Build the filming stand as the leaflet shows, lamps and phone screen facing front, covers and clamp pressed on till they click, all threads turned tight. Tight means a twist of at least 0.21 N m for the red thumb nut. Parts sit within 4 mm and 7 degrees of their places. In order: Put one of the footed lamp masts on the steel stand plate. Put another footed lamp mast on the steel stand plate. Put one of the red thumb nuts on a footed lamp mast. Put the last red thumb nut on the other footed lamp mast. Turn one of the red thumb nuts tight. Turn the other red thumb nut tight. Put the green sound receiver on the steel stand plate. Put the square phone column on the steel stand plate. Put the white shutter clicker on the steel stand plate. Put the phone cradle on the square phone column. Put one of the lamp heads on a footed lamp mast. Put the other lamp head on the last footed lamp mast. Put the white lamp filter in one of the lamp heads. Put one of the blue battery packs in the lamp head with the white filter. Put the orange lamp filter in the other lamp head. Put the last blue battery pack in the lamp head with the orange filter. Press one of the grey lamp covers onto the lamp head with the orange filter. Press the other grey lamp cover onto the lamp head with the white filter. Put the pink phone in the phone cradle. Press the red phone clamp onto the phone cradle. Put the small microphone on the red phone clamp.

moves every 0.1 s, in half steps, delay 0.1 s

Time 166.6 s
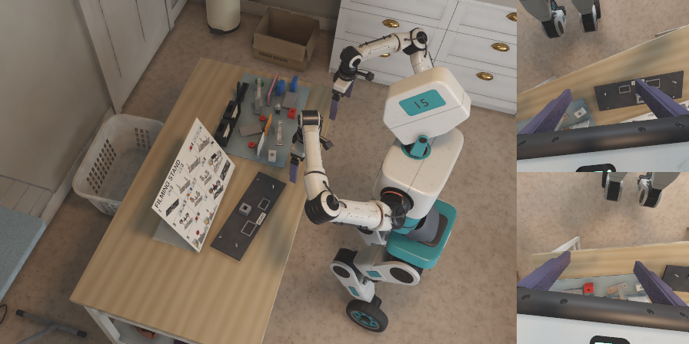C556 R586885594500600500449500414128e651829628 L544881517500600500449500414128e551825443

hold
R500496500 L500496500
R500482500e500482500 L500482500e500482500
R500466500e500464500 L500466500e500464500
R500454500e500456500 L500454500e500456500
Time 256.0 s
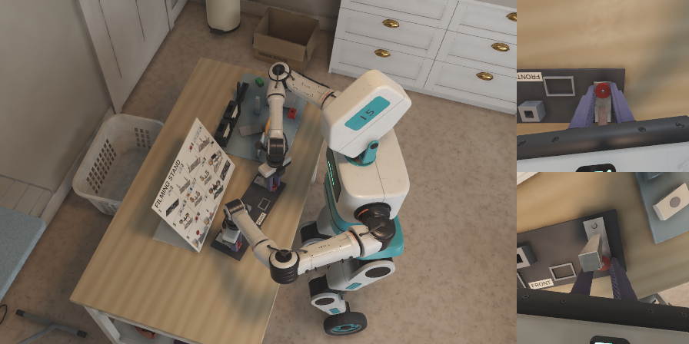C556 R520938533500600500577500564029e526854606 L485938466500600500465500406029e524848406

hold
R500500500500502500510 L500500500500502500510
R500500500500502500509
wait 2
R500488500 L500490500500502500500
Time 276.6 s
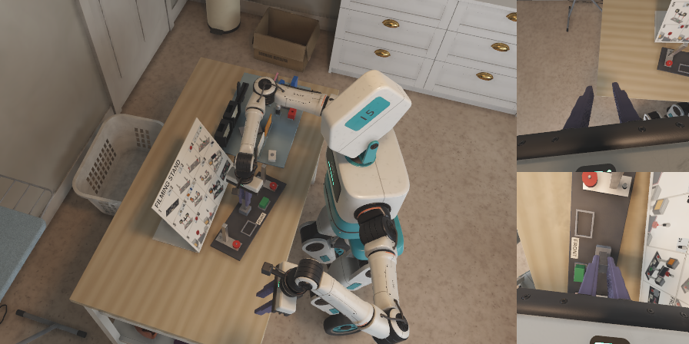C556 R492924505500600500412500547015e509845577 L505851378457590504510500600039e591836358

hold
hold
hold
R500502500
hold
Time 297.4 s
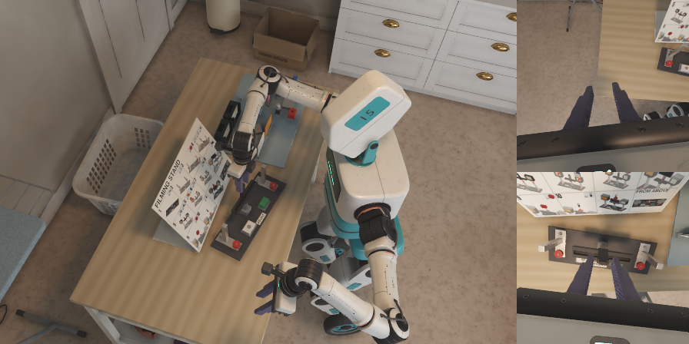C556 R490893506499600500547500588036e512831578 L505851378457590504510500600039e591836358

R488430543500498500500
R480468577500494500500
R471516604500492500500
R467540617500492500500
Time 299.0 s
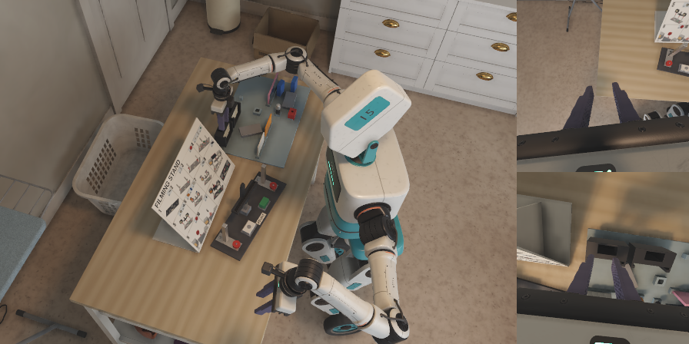C556 R469914593500600499529500596036e539846618 L505851378457590504510500600039e591836358

R497508505502500501540
R500500500500500500540
R501500498500500500531
hold
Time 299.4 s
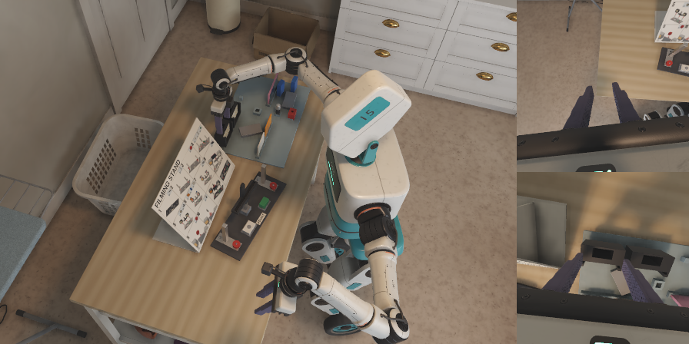C556 R468915594500600500529500596099e539847618 L505851378457590504510500600039e591836358

hold
hold
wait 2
R499516497
R499532497
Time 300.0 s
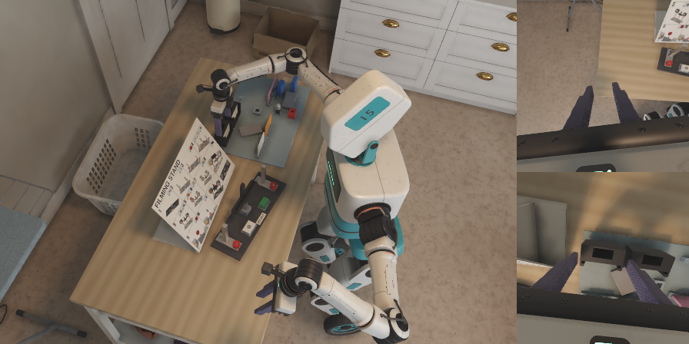C556 R468917593500600500529500596099e539847618 L505851378457590504510500600039e591836358

R499540497e501506498
R500540500499498502500e500504500
R500536500
R502532501500500500460
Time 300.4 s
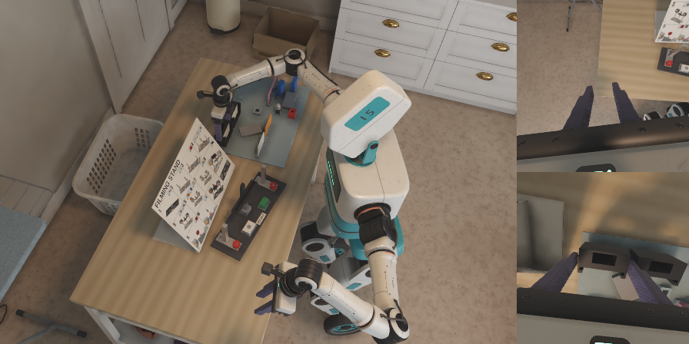C556 R468925593500600500528500596099e539849618 L505851378457590504510500600039e591836358

R500518500500500500460
R500506500500500500460
hold
hold
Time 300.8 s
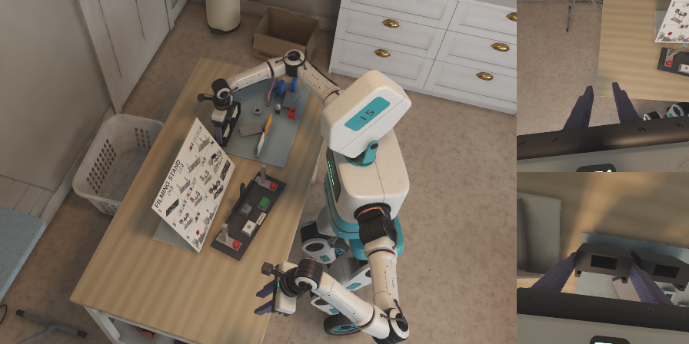C556 R468928593500600500528500596096e539849618 L505851378457590504510500600039e591836358

R500500500500500500490
R500496500500500500490
R500478500500500500490
R500454500
R500428500
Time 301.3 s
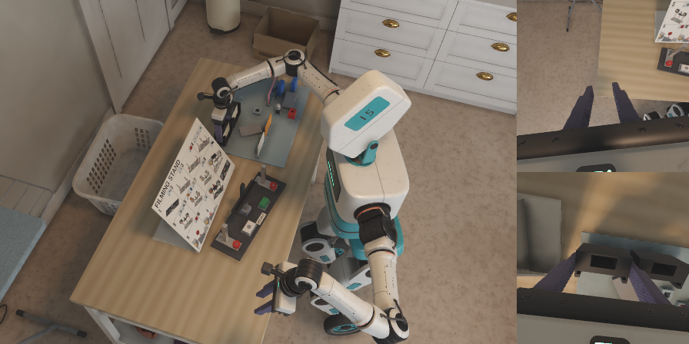C556 R468923593500600500528500596095e539848618 L505851378457590504510500600039e591836358

R500410500
R500390500
R500378496
R501376480500502500500
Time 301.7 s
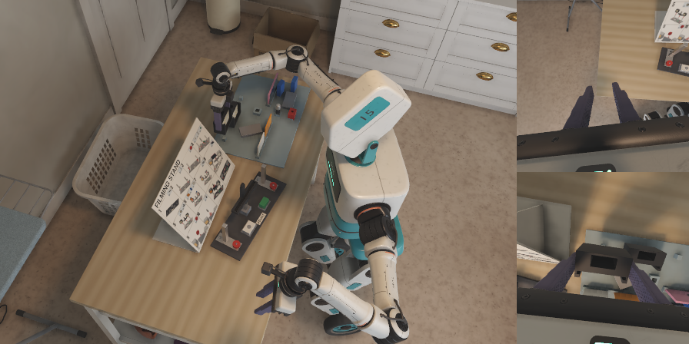C556 R468900593499600500529501596095e539842618 L505851378457590504510501600039e591836358

R504386460e479458479
R507422423501504498500e474464472
R507460390501506498500e465472463
R507492377500506500500
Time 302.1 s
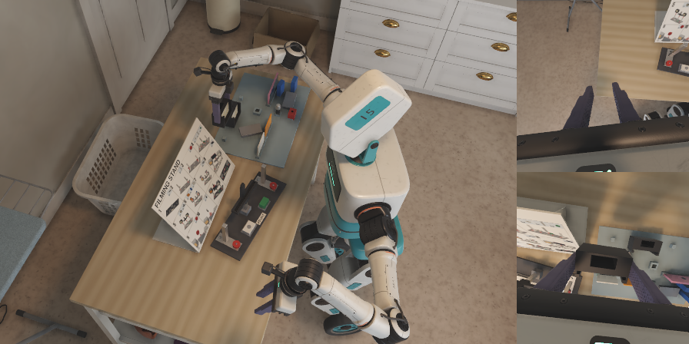C556 R469882577500600500532500595095e533834611 L505851378457590504510501600039e591836358

R509504373500506500500
R512512372500506500500
R511512369498506499500
R510512371498506499500
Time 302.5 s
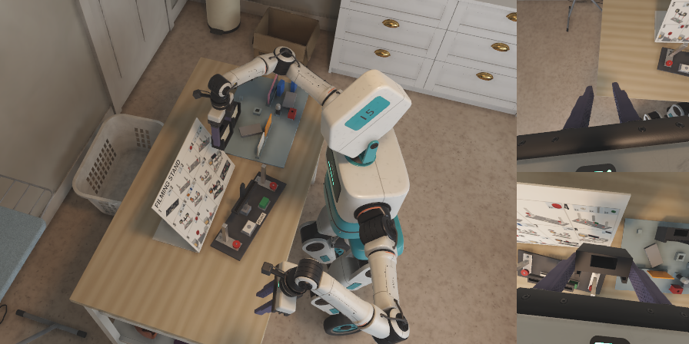C556 R471884548500600501536499593095e523833600 L505851378457590504510501600039e591836358

R509510373497506501500e458486426
R510510371497504501500
R509510373499506502500
R510512371500506500500
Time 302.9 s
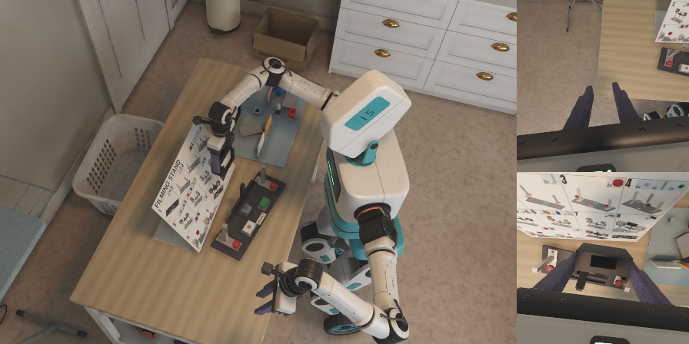C556 R472887520500600500540500591095e513831582 L505851378457590504510501600039e591836358

R510512371498506499500
R510510371497506501500
R509510373499506502500
R507510377499506502500
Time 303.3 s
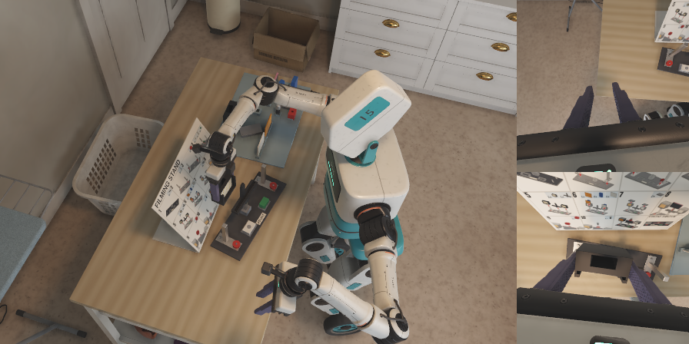C556 R474889491500600500545499589095e508831557 L505851378457590504510501600039e591836358

R507512385499504502500
R505522418499502502500
R501530452499502502500
R498520481
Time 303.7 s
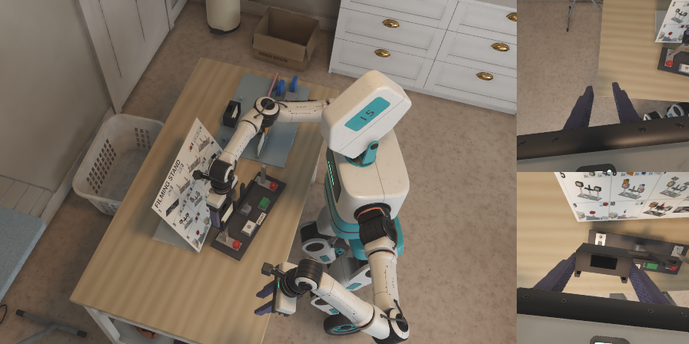C556 R475894472500600501547499588095e509833539 L505851378457590504510501600039e591836358

hold
hold
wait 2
R500500500
R499502502498498499500
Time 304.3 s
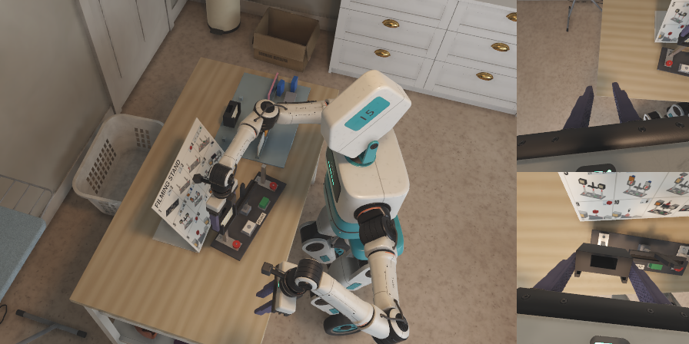C556 R475895472500600500547500588095e509833539 L505851378457590504510500600039e591836358

R497508501
R500510500
R500510500
R500510500
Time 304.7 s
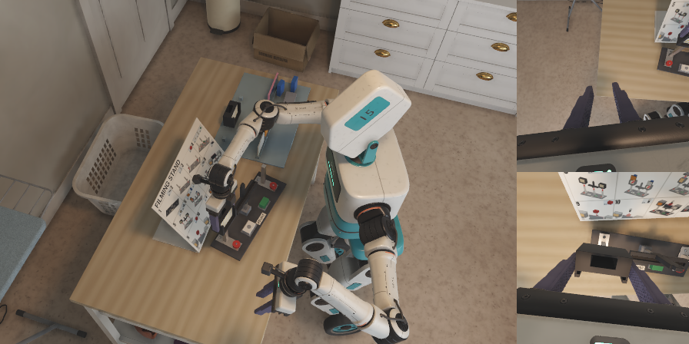C556 R475897472500600499546501589095e509835539 L505851378457590504510500600039e591836358

R500512500
R500512500
R500510500
R500508500
